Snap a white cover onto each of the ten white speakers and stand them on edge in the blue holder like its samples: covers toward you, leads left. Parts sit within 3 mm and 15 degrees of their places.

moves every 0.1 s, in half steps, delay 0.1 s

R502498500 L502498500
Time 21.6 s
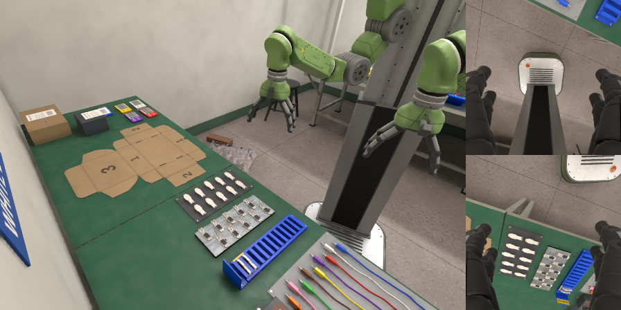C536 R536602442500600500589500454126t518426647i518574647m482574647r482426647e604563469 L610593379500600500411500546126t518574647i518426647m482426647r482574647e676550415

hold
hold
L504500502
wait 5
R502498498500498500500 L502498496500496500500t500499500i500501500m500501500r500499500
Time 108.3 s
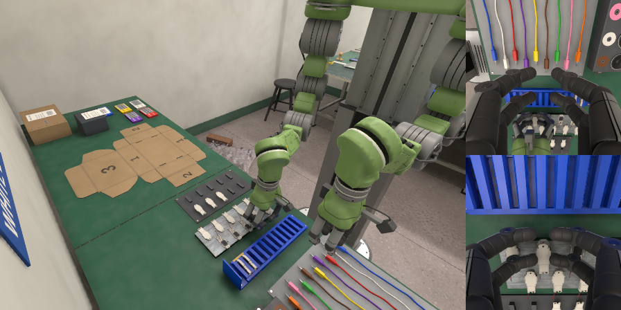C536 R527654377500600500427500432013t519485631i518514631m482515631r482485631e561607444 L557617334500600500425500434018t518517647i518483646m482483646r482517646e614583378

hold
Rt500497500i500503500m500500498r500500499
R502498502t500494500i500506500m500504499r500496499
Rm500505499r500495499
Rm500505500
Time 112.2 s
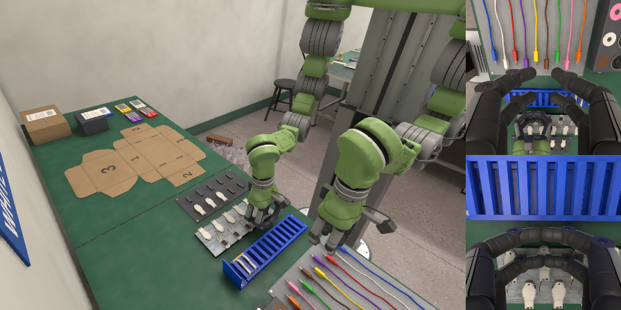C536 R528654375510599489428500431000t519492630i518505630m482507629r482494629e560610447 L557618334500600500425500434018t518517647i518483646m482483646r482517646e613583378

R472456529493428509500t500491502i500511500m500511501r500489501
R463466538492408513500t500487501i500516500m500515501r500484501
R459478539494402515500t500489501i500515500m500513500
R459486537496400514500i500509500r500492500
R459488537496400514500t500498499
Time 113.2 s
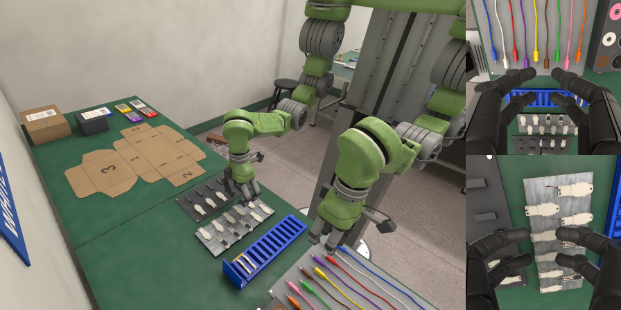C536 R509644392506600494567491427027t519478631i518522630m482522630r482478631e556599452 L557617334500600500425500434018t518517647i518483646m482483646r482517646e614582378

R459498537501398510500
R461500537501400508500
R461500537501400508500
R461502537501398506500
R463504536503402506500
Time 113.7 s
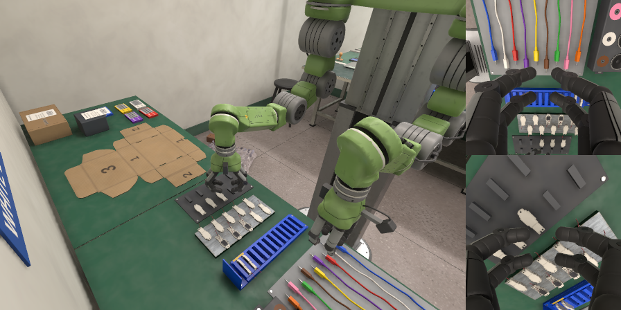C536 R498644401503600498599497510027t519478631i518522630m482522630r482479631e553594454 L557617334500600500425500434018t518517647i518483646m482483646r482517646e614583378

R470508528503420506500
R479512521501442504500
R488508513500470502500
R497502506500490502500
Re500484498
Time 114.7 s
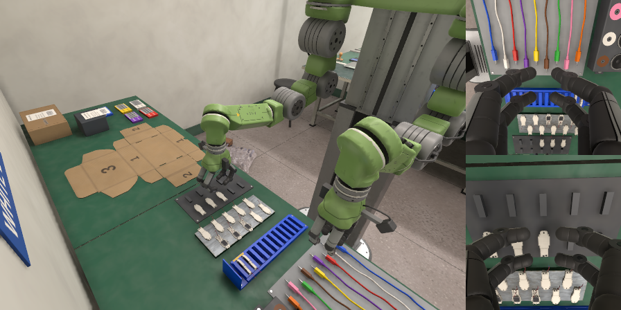C536 R491648408500600500574500567027t519478631i518522630m482522630r482479631e552591455 L557617334500600500425500434018t518517647i518483646m482483646r482517646e614583378

R500534502500500500500
R502520502
R502510500t500503500i500497500m500498500r500503500
Rt500505500i500495500m500495500r500505500
Rr500505500
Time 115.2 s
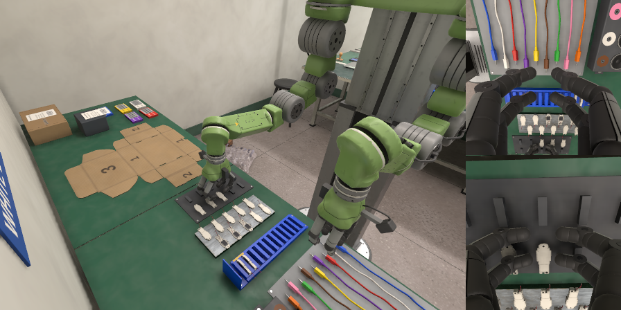C536 R491656408500600500574500567026t519479631i518521630m482521630r482479631e552594455 L557617334500600500425500434018t518517647i518483646m482483646r482517646e614583378

Rt500503500i500495500m500495500r500505500
Rt500503500
Rt500499499i500498499m500498499r500503499
Rt500504497i500491495m500491495r500509495
Rt500501499i500495498m500495498r500505498
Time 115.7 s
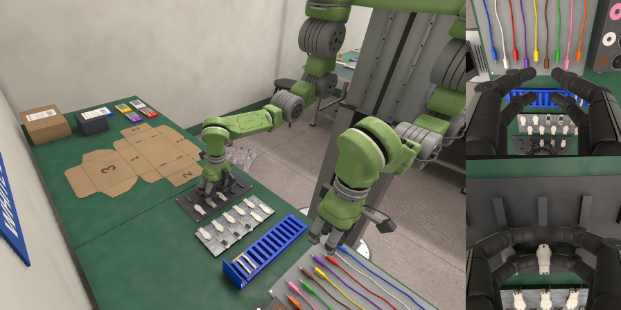C536 R491656408500600500574500567014t519484630i518515630m482516630r482485631e552594455 L557617334500600500425500434018t518517647i518483646m482483646r482517646e614583378

Rt500503499i500496498m500494497r500506497
Ri500498500m500493497r500507497
Rt500500502i500505503m500499501r500500501
Ri500505503
R502498502
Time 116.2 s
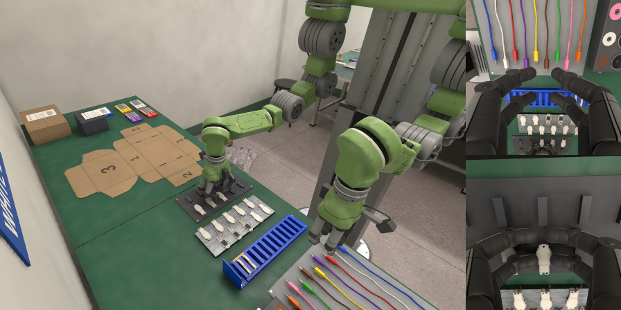C536 R491656408500600500574500567007t519487629i518510628m482515630r482485630e552594455 L557617334500600500425500434018t518517647i518483646m482483646r482517646e614583378

R502494502
R502486500500504500500m500499500
R507470493500522500500r500501499
R512460483500542500500
R517458474500566500500
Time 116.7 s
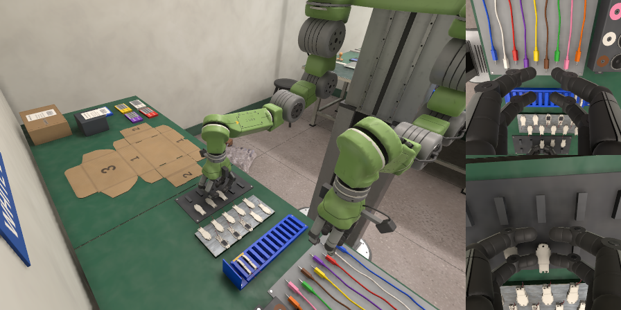C536 R491653407500600500579500562012t519486631i518514630m482515631r482485631e552593455 L557617334500600500425500434018t518517647i518483646m482483646r482517646e614583378

R524466469500584500500
R527472465500594500500m500499499
R525478465500596500500
R525482465500596500500
R527484463500594500500m500499499
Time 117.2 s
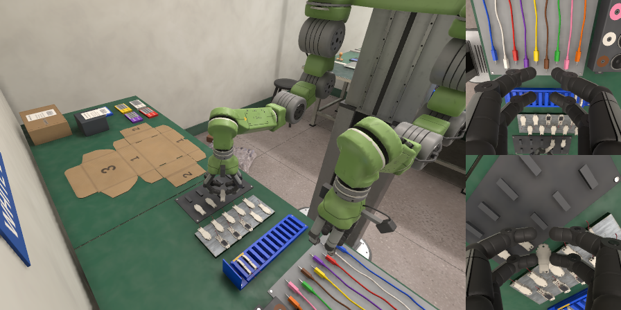C536 R497644398500600500599500484012t519486631i518514630m482515631r482485631e552594451 L557617334500600500425500434018t518517647i518483646m482483646r482517646e614583378

R527486463500594498500
R525486465498596500500
R525488465498596500500m500499499
R527490465500594500500e499502480
R527490465500594500500
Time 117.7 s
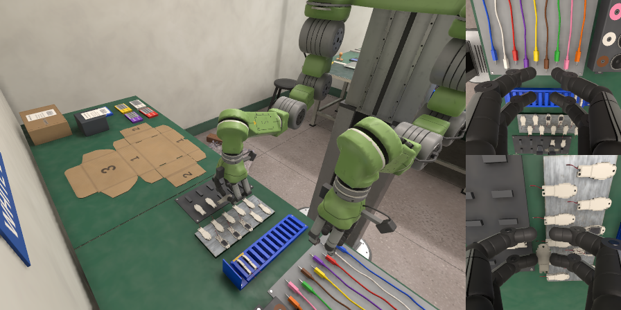C536 R503641389500600500558500419012t519486631i518514630m482515631r482485631e552596447 L557617334500600500425500434018t518517647i518483646m482483646r482517646e614583378

R527490465500596500500
R527492465498596500500
R525494465498596500500r500502499
R525496465498594500500
R524498467500592500500m500498500
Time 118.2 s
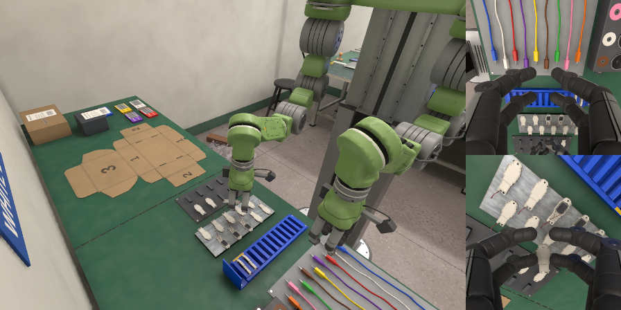C536 R510639380500600500475500403012t519486631i518514630m482515630r482485631e553598441 L557617334500600500425500434018t518517647i518483646m482483646r482517646e614583378

R521500475500576500500
R516502482498554500500
R507502491498530500500m500498499
hold
R502498502
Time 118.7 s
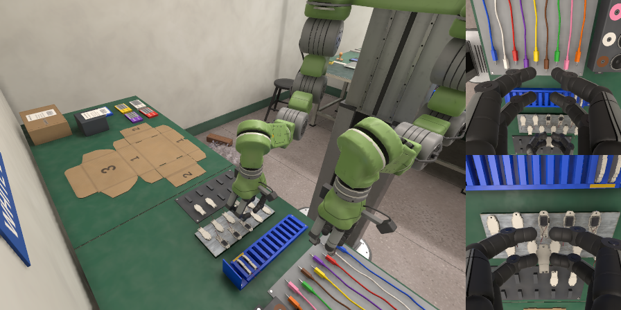C536 R514640373500600500425500434012t519486631i518514630m482515631r482485631e553600436 L557617334500600500425500434018t518517647i518483646m482483646r482517646e614583378

hold
hold
R509512495
R514526486500498500500e502522488
R519540480e503524490
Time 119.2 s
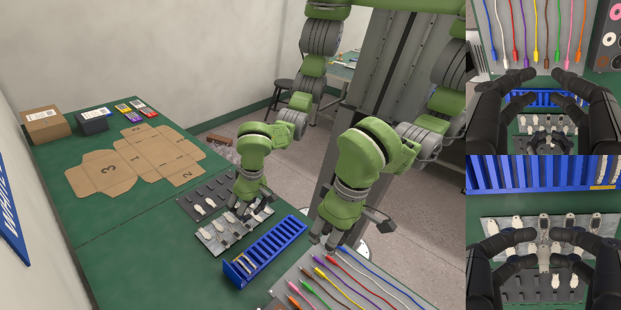C536 R516642372500600500425500434012t519486631i518514630m482515631r482485631e553601436 L557617334500600500425500434018t518517647i518483646m482483646r482517646e614582378

R519546480m500497498e505522491
R514542488
R509534495r500503498
R502522500
R500516502
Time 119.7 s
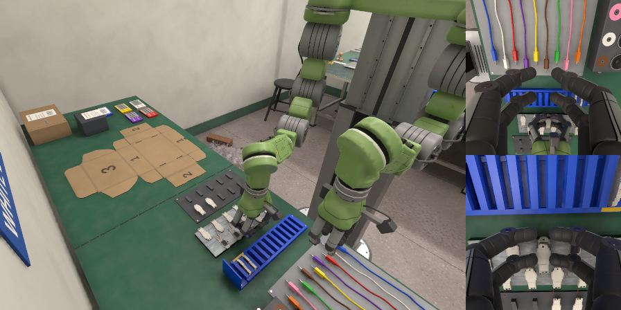C536 R519652368500600500425500433012t519486631i518514630m482515630r482485631e554606434 L557617334500600500425500434018t518517647i518483646m482483646r482517646e613583378

R500508502
hold
hold
Rt500497500i500503500m500500499r500500499
Rt500494500i500506500m500504499r500496499
Rm500505499r500495499
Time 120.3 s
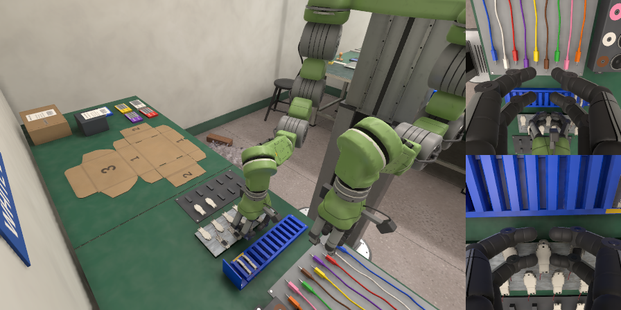C536 R519654368500600500425500433013t519485631i518515630m482515630r482485630e554607435 L557617334500600500425500434018t518517647i518483646m482483646r482517646e613583378

Rm500505500r500495500
Rm500503501r500497501
hold
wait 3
R502496502
hold
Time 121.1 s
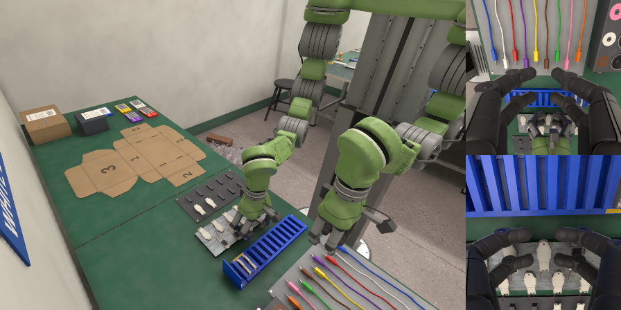C536 R519654368500600500425500433024t519480631i518520631m482520630r482480630e554607435 L557617334500600500425500434018t518517647i518483646m482483646r482517646e613583378

R502492502
R500490502
R500492502
hold
hold
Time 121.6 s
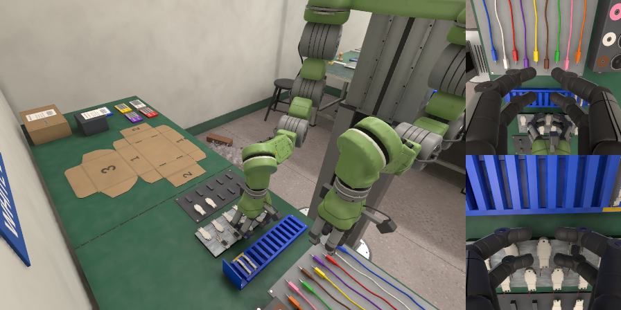C536 R519652368500600500425500433024t519480631i518520631m482520630r482480630e554607435 L557617334500600500425500434018t518517647i518483646m482483646r482517646e613583378

R504498497485500488500t500504500i500497500m500497500r500503500
R507498493473500476500t500506500i500495500m500495500r500505500
R504500497478500481500
Rt500504500i500495500m500495500r500505500
R502498500i500495500m500495500r500505500
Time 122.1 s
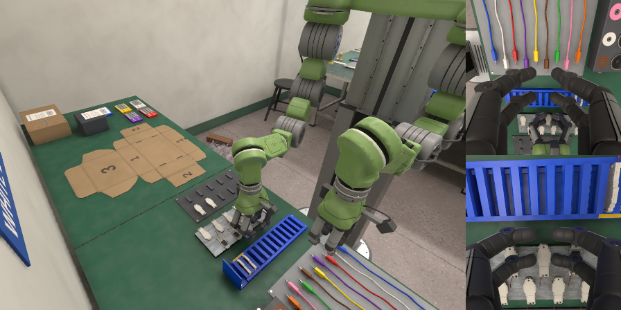C536 R520652367511599487425500433014t519485631i518516631m482516630r482484630e553609438 L557617334500600500425500434018t518517647i518483646m482483646r482517646e613583378

Rt500502500i500495500m500495500r500505500
Rt500503500i500495500m500495500r500505500
Rt500504500i500495500m500495500r500505500
R500504502t500504500i500495500m500495500r500505500
R500512502t500504500i500495500m500495500r500505500
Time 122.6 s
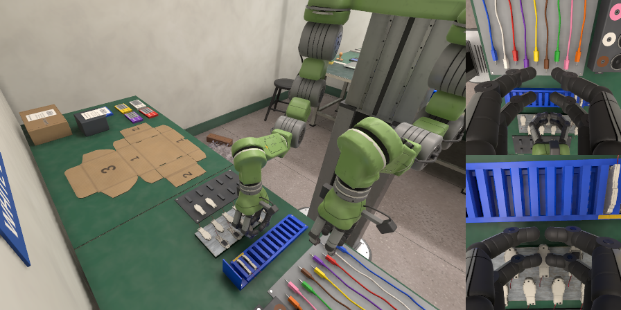C536 R520652367511599487425500433003t519490631i518509631m482509631r482491631e553609438 L557617334500600500425500434018t518517647i518483646m482483646r482517646e613583378

R502520502t500504500i500496500m500496500r500504500
R503526504t500505500
R507536507t500504496i500492495m500493496r500507496
R507544509t500502497i500496497m500496499r500503499
R505542509t500501498i500495498r500503501
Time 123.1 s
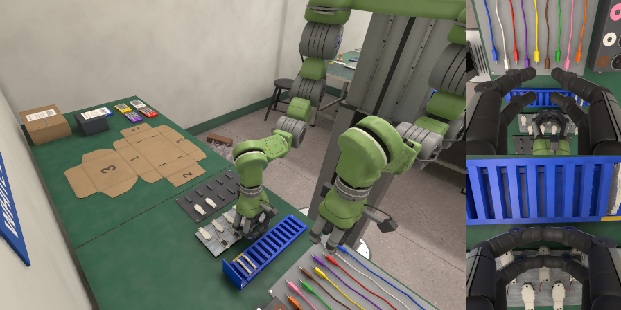C536 R520655366510599486426498433000t519494631i518505631m482506627r482495627e553610438 L557617334499600500425500434018t518517647i518483646m482483646r482517646e613583378

R505536511i500497498m500497502r500502503
R503522508
R499504506i500497498m500497503
R499490506r500501503
R497476506499494496500t500501499m500498501
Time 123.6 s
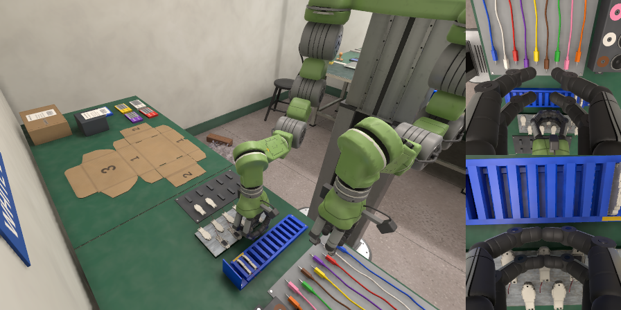C536 R520654367510599488425499433000t519493631i518505630m482506629r482494628e553610438 L557618334500600500425500434018t518517647i518483646m482483646r482517646e613583378

R486462518496462503500t500497499i500502499m500502500r500497500
R472456531495426509500t500490501i500511500m500511500r500489500
R463466538494406513500t500486502i500516501m500516501r500484501
R459478539494402515500t500488501i500515501m500514501r500486501
R459486539494398513500t500494500
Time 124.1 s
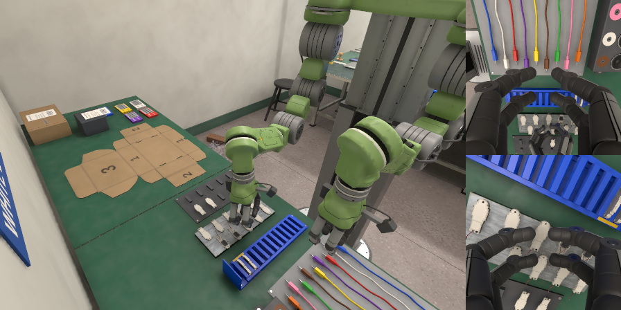C536 R513646373510599489470493405018t519482632i518516631m482517631r482482630e551606439 L557617334500600500425500434018t518517647i518483646m482483646r482517646e614583378

R459488537496398514500t500498499i500504500r500497500
R461490539498398514500i500501500m500501500
R461492539498398512500
R461494539499398510500r500501500
R459494537499398510500t500501500m500499500
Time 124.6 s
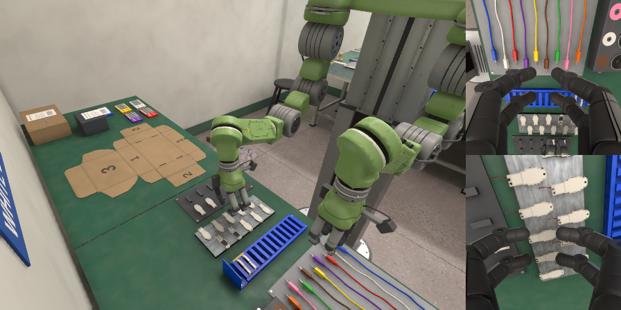C536 R502644383507600494559491420028t519478631i518522631m482523631r482477631e548601442 L557617334500600500425500434018t518517647i518483646m482483646r482517646e613583378

R461496537499398510500
R461498537499398510500
R461498539501398508500
R461500539501398508500
R461502539501398506500
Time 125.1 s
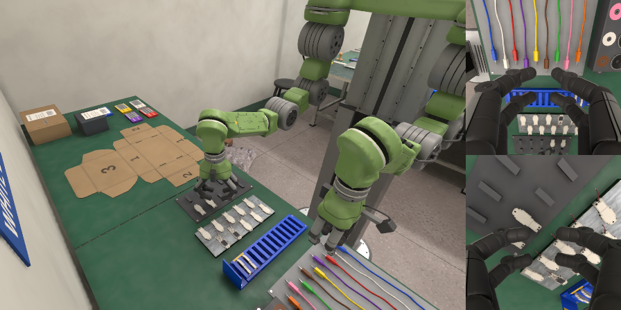C536 R491643393503600498600497500027t519479631i518522631m482522631r482478631e545596445 L557617334500600500425500434018t518517647i518483646m482483646r482517646e613583378

R461506537501402506500
R468508530501420504500e489482507
R479512521501442504500
R491508511501468504500
hold
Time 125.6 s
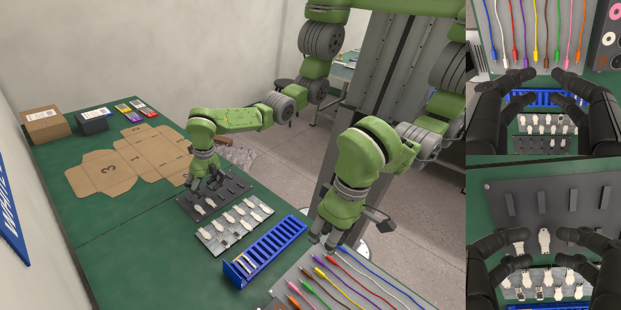C536 R482646400501600500576500565027t519479631i518522631m482522631r482478631e542591448 L557617334500600500425500434018t518517647i518483646m482483646r482517646e614582378

hold
hold
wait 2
R502496500
hold
R502498500
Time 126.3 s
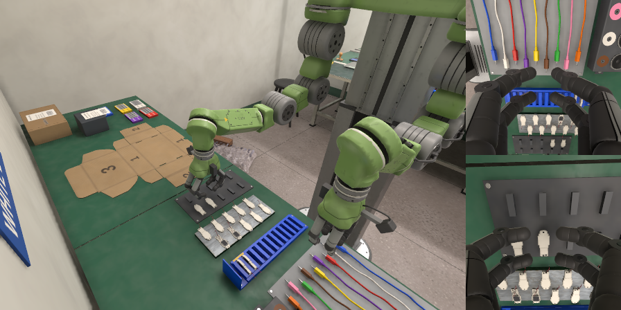C536 R482646400500600500575500567027t519479631i518522631m482522631r482478631e543592448 L557617334500600500425500434018t518517647i518483646m482483646r482517646e614583378

hold
hold
R500522502
R500544502
R501546504
R502534502
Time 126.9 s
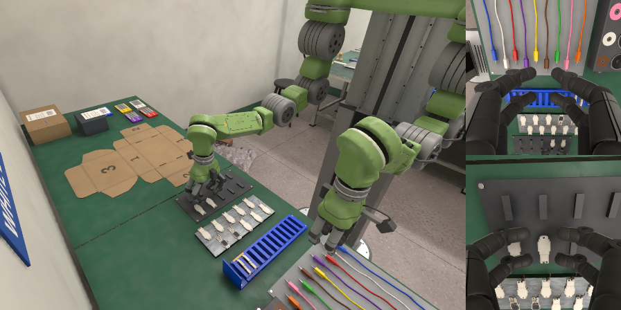C536 R482652400500600500575500567027t519479631i518522631m482522631r482478631e543594448 L557617334500600500425500434018t518517647i518483646m482483646r482517646e614583378

R502520502
R502510502t500502500i500497500m500497500r500503500
Rt500505500i500495500m500495500r500505500
Ri500495500m500495500r500505500
Ri500495500m500495500r500505500
